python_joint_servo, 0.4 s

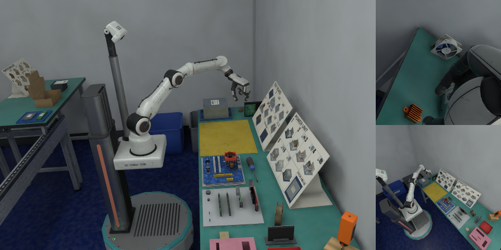R joints -42 50 47 -59 80 36, 716 438 88, -2 -15 -99, 99 -17 0, 27, tips 21 32 176, 21 100 178, 9 62 106, -14 57 94, -30 55 84. Torso joints 429. Base. Camera 493 -1769 1048, -7 89 -46, 100 3 -9
arm.servo_j([-0.735, 0.868, 0.826, -1.029, 1.396, 0.622])
arm.gripper.move(0.027)
arm.move_thumb(0.021, 0.032, 0.176)
arm.move_index(0.021, 0.100, 0.178)
arm.move_middle(0.009, 0.062, 0.106)
arm.move_ring(-0.014, 0.057, 0.094)
arm.move_little(-0.030, 0.055, 0.084)
torso.move(0.429)
base.move(0.000, 0.000, 0.000)

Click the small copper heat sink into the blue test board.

arm.servo_j([-0.736, 0.867, 0.916, -1.025, 1.315, 0.713])
arm.move_thumb(0.021, 0.033, 0.176)
arm.move_middle(0.009, 0.062, 0.105)
